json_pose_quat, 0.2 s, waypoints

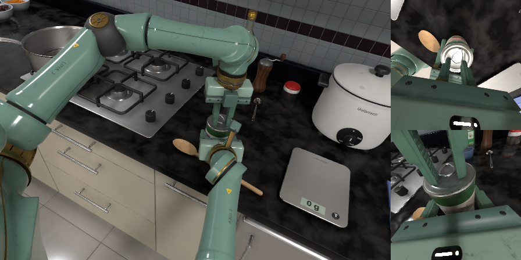R 601 324 949, 30 89 -34, 95 -31 1, 73. L 596 309 1021, 0 -1 -100, 97 -24 0, 24. Camera 331 -151 1455, 29 68 -68, 95 -30 10
{"right": {"position": [0.601, 0.324, 0.949], "rotation": [0.332, -0.662, -0.483, -0.467], "gripper": 0.073}, "left": {"position": [0.596, 0.309, 1.021], "rotation": [0.003, 0.788, 0.615, -0.004], "gripper": 0.024}}

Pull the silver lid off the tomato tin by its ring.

{"right": {"position": [0.601, 0.325, 0.949], "rotation": [0.332, -0.662, -0.483, -0.468], "gripper": 0.063}, "left": {"position": [0.597, 0.309, 1.019], "rotation": [-0.001, 0.788, 0.615, -0.004], "gripper": 0.019}}
